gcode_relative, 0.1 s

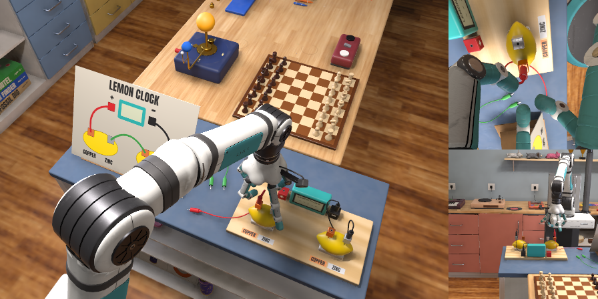R 542 -134 178, 0 0 -100, -43 90 0, 28, tips 0 -22 133, 110 -35 132, 13 18 133, -13 18 133, -113 -37 129. Base. Camera 40 -263 1008, 55 26 -79, 42 -91 0

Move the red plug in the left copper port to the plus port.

G91 G1 X-0.8 Y0.0 Z-13.4 A0.0 B0.0 C0.8 S28.2
